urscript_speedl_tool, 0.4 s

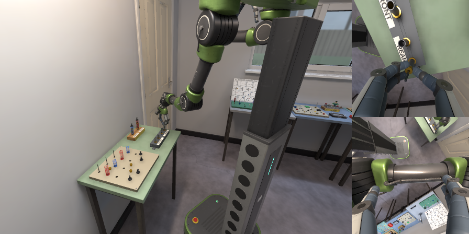R 401 -105 1110, 0 100 0, -63 0 78, 126, tips 0 -75 146, 12 74 147, -12 74 147. L -83 620 1170, 9 99 -8, -76 12 64, 4, tips 0 12 145, 12 -10 146, -12 -10 146. Base. Camera 1537, 1 43 90, 100 -2 0

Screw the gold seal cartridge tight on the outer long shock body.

speedl(in_tool([0.001, 0.000, 0.000, 0.00, 0.00, 0.00]), a=5) # right
rq_move(0) # right
set_thumb([0.000, 0.000, 0.000]) # right
set_index([0.000, 0.000, 0.000]) # right
set_middle([0.000, 0.000, 0.000]) # right
speedl(in_tool([-0.001, 0.001, 0.000, -0.01, 0.04, 0.32]), a=5) # left
rq_move(236) # left
set_thumb([0.000, 0.024, 0.007]) # left
set_index([0.000, -0.024, 0.008]) # left
set_middle([0.000, -0.021, 0.005]) # left
set_base([0.000, 0.000, 0.000])
